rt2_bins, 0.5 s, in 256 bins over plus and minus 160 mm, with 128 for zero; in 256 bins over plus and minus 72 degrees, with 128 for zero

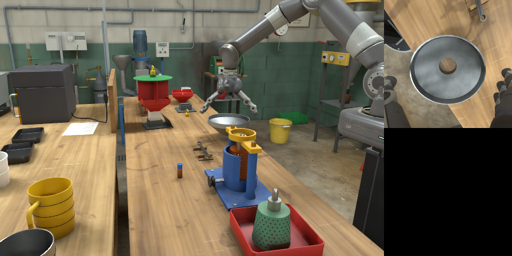R 324 -554 124, 0 0 -100, 78 -62 0, 152, tips 0 -119 156, 30 119 160, 0 118 160, -30 118 160. Camera 982 648 486, -35 -89 -30, -93 37 0

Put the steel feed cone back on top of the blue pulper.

0 128 128 99 128 128 128 0 128 128 128 128 128 128 128 128 128 128 128 128
